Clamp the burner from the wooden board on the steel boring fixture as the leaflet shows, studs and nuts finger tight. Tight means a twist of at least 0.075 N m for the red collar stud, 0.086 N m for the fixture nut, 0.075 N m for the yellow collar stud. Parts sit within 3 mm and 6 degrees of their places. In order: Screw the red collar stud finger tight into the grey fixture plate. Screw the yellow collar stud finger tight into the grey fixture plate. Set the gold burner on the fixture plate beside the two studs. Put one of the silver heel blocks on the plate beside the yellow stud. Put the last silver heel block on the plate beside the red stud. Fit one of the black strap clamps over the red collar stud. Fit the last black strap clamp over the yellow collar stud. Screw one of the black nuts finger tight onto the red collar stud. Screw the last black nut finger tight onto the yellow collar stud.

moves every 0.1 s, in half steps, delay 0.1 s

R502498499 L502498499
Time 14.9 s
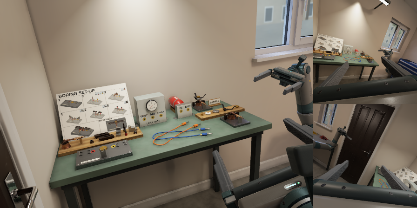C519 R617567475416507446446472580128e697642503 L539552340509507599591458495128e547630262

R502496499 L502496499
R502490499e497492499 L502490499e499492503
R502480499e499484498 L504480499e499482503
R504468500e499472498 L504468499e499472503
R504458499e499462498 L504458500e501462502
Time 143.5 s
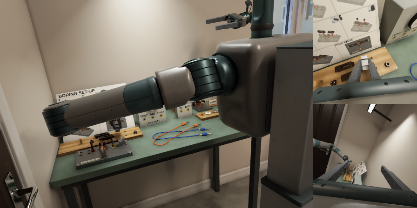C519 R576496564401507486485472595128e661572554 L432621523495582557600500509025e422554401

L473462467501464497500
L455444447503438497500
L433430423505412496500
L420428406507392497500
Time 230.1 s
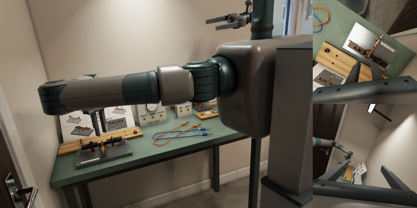C519 R576496564401507486485472595128e661572555 L421613493500600500462500407034e420539409

L570498555502372499500
L570498555502372499500
L570498555500372500500e509502571
L568500558500372500500e511502570
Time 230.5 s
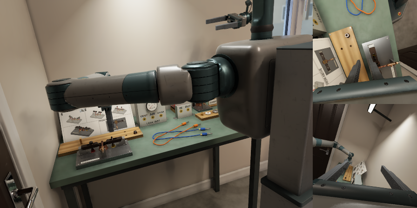C519 R576496564401507486485472595128e661572555 L432613502500600500534500406034e421540419

L568504558500372500500e513504570
L568514556502372499500e515512569
L568534556502374499500e518520570
L567550554502376499500e521526573
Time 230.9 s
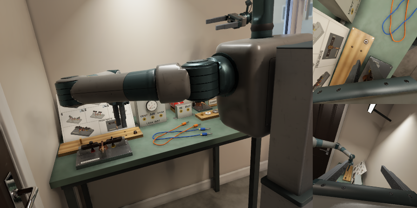C519 R577496564401507487485472595128e661572554 L443614512500600500588500453034e424541430

L562556552500384500500
L555550544500398500500
L539532530502428499500
L523516517502456499500
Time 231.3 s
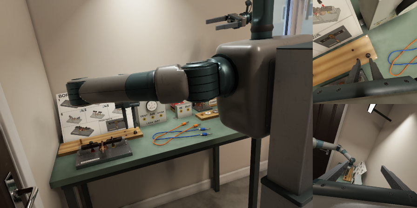C519 R577496564401507486485472595128e661572555 L454623520500600499599500515034e428545440

L511504507502478499500
L504500500
hold
hold
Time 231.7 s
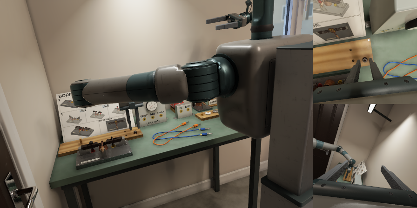C519 R577496564401507486485472595128e661572555 L456625521500600500596500529034e428546441

L499508498500508500500
L499520498500512500500
L499528498500512500500
L499528498
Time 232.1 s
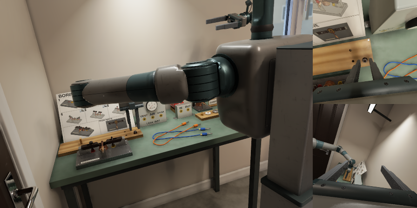C519 R577496564401507486485472595128e661572555 L456627521500600500597500525034e428547441

L499520498
L501514497
hold
hold
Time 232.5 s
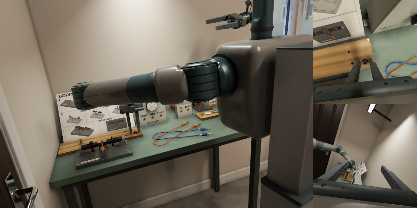C519 R577496564401507486485472595128e661572555 L455630522500600500597500523034e428549442

hold
L501498497500500500466
hold
hold
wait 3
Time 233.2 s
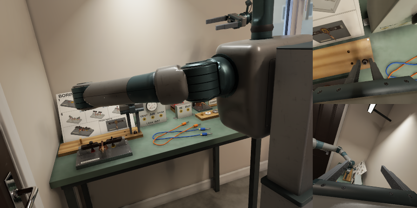C519 R577496564401507486485472595128e661572555 L456631521500600500597500523020e428549442

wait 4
L499496498
L499492498
L499486498
L501480497
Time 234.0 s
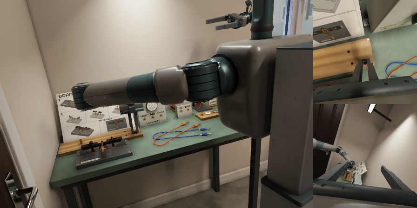C519 R577496564401507486485472595128e661572555 L455630521500600500597500523016e428549441

L501472497
L501466497
L499466498
L499472498
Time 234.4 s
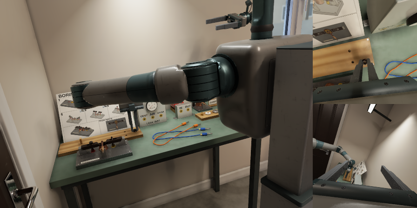C519 R577496564401507486485472595128e661572555 L456626521500600500597500523016e428547441

L501482497
hold
hold
hold
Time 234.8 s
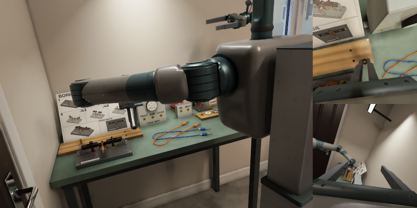C519 R577496564401507486485472595128e661572555 L456623521500600500597500523016e428546441

L499492496500494500500
L495484491500484500500
L486468480500460500500
L477454466500436500500
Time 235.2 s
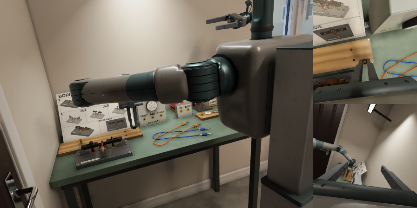C519 R577496564401507486485472595128e661572555 L455621520500600500595500531016e427545440

L467450452500408500500
L460458444500388500500e482476447
L458474439500378500500e483484442
L456486439500374500500
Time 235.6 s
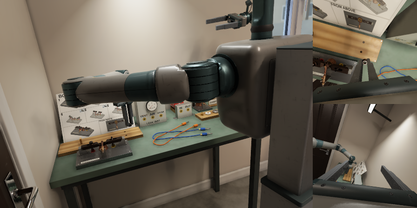C519 R577496564401507486485472595128e661572555 L448614512500600500562500578016e424541430

L458494439500372500500
L455496438499372498500
L457498437499372498500
L455498438497372499500
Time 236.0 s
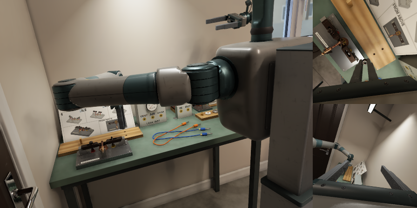C519 R577496564401507486485472595128e661572555 L441614503500600501493499600016e421542419

L455500438498372501500e494494445
L456500439498374501500
L462500444500384500500
L469502450500400500500
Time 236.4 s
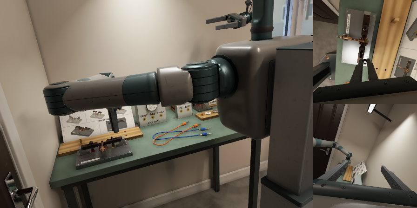C519 R577496564401507486485472595128e661572555 L433614493500600500429500571016e420541408

L476500464500428500500
L485500478498454501500
L494498489
L499498496500490500500
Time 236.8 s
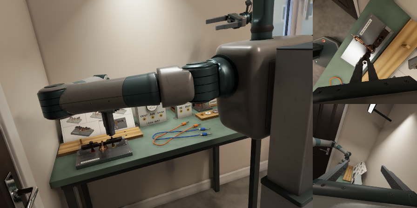C519 R576496564401507486485472595128e661572555 L430614488500600500410500543016e420541404

hold
hold
hold
L503506497500508500500e500494506
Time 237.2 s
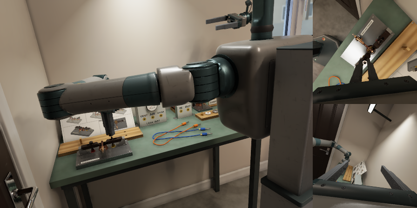C519 R576496564401507486485472595128e661572555 L430614488500600500409500542016e420541403

L504514499500514500500e500496506
L504518499500514500500e501504508
L504520499e501510508
L502514499e500506506
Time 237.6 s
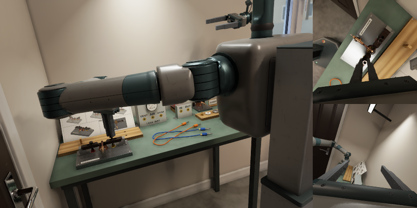C519 R577496564401507487485472595128e661572554 L430617488500600500412500548016e420541404

Le500504506
L501502497
L501502497
hold
hold
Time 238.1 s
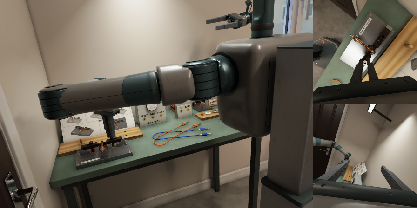C519 R577496564401507486485472595128e661572554 L430618488500600500412500548016e420542404

L499502498500546500500
L499502498500592500500
L500502500500628500500
L500502500501640502500e500496504
L500502500501644502500
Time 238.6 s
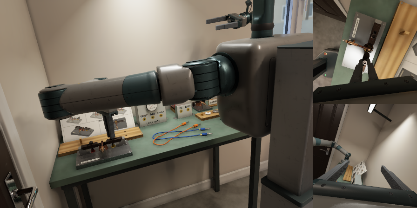C519 R577496564401507486485472595128e661572554 L430618488500600500445500584016e420542404

L500502500501646502500
L502502499500646500500
L502502499500646500500
L502502499500644500500e500500506
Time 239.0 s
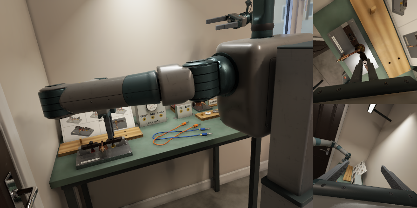C519 R577496564401507486485472595128e661572554 L430618488500600500524500597016e420541404

L502502499502644499500
L502502499502646499500
L502502499500646500500e500496504
L502502499500646500500
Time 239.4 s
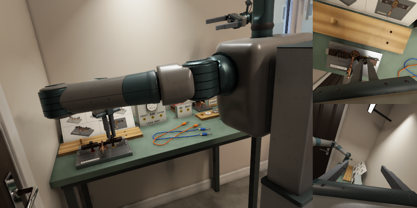C519 R577496564401507486485472595128e661572554 L430618489500600500588500548016e420541404

L502502499500646500500
L502502499502646499500
L502502499502646499500e500498506
L501502497502644499500
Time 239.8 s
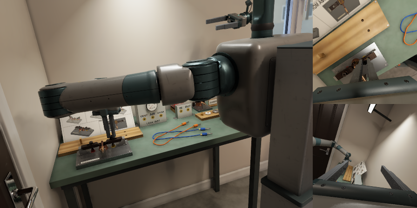C519 R577496564401507486485472595128e661572554 L430618489500600500595500467016e420541404

L501502497500644500500
L501502497500644500500
L501502497500646500500e500496504
L501502497500646500500
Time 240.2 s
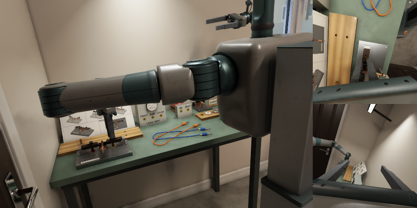C519 R577496564401507487485472595128e661572554 L430618488500600500531500405016e420540404

L501502497500646500500
L501502497500646500500
L501502497500646500500
L501502497500644500500e500494504
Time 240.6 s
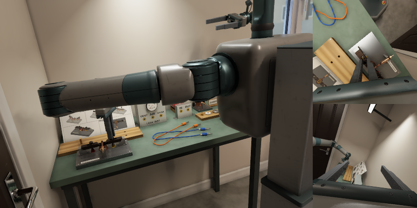C519 R577496564401507486485472595128e661572554 L430618488500600500460500409016e420540404

L501502497500644500500
L501502497500644500500
L499502498500638500500
L501502497500600500500
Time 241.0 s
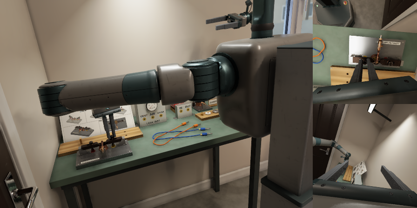C519 R577496564401507486485472595128e661572554 L430618488500600500406500467016e420539404

L501502497500556500500
hold
hold
hold
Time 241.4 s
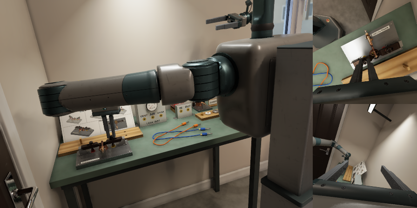C519 R577496564401507486485472595128e661572554 L430618488500600500400500501016e420539404

hold
L501502497500500500510
hold
hold
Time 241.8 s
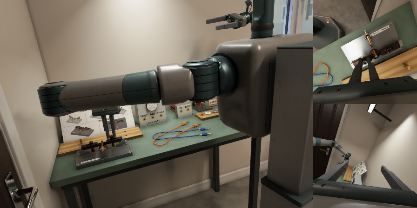C519 R577496564401507486485472595128e661572554 L430619488500600500400500501026e420539404

hold
L502498499500476500500
L502496499500434500500
L502498499500394500500e500496504
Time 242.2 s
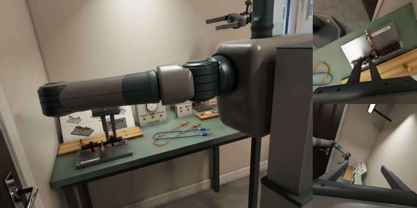C519 R577496564401507486485472595128e661572554 L430619488500600500401500488026e420540404

L502496499500370500500
L502496499500362500500
L501498497500360500500
L501498497500360500500
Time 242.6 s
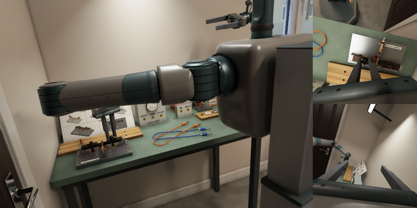C519 R577496564401507486485472595128e661572554 L430619488500600500436500423026e420539404

L501498497500360500500
L502498499500360500500e500502506
L502498499500360500500
L502498499500360500500
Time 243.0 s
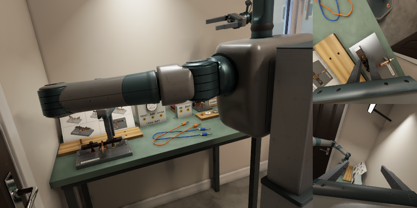C519 R576496564401507487485472595128e661572554 L430619488500600500511500401026e420540404

L502498499500360500500
L501498497500360500500e500500506
L500498500500360500500
L502496499500360500500
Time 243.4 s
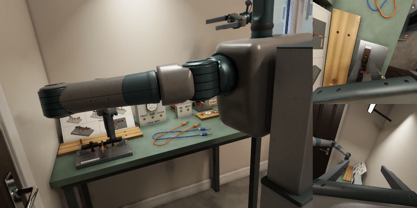C519 R576496564401507486485472595128e661572554 L430619488500600500579500439026e420540404

L502496499500360500500
L501498497501360502500
L501498497501360502500e500502506
L501498497500360500500
